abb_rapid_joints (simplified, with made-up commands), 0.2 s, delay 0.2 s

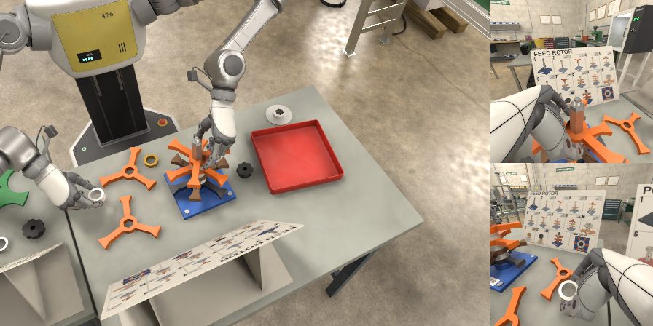R joints 42 65 -29 112 -108 59 -122, 589 -170 74, -1 55 -84, 100 2 0, 21, tips 14 23 134, 16 73 135, 7 49 68, -11 47 60. L joints 104 73 -103 125 58 -33 108, 640 112 166, 0 -54 -84, -100 0 0, 38, tips 12 -14 134, 16 -88 136, 7 -47 80, -11 -43 71. Torso joints 553. Base. Camera 1185 -100 997, -47 30 -83, 46 89 6
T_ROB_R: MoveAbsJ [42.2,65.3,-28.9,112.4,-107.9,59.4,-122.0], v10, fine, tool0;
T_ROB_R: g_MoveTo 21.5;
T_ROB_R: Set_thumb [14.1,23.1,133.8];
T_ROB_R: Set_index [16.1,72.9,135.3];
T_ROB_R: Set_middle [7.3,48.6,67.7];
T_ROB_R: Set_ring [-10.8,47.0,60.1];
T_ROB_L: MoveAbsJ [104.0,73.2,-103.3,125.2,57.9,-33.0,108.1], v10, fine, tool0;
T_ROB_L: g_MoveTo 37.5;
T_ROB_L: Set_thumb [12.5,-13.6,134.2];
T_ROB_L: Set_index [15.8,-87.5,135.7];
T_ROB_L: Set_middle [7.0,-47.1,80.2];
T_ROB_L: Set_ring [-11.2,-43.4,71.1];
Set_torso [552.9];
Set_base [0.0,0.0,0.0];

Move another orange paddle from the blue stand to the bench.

T_ROB_R: MoveAbsJ [35.2,66.4,-29.6,111.8,-109.9,53.6,-124.9], v150, fine, tool0;
T_ROB_R: g_MoveTo 6.6;
T_ROB_R: Set_thumb [15.0,46.0,128.0];
T_ROB_R: Set_index [19.5,50.7,128.5];
T_ROB_R: Set_middle [7.3,48.2,67.4];
T_ROB_R: Set_ring [-10.8,47.1,60.1];
T_ROB_L: MoveAbsJ [102.3,72.6,-102.6,125.3,55.0,-33.4,110.2], v40, fine, tool0;
T_ROB_L: Set_thumb [12.8,-13.6,134.2];
T_ROB_L: Set_middle [7.0,-47.1,80.3];
T_ROB_L: Set_ring [-11.2,-43.5,71.2];
Set_base [-0.1,0.1,0.0];
